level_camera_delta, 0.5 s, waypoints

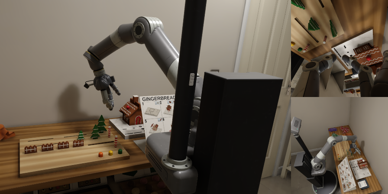R -159 412 1295, 34 94 8, 4 -10 99, 16, tips 0 -21 176, 30 125 156, 0 18 178, -30 125 156. Base. Camera 594, 2 26 96, 100 -7 0

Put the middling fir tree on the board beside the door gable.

R433550402503439479501t500500500i500499500m500501500r500499500 B500500500
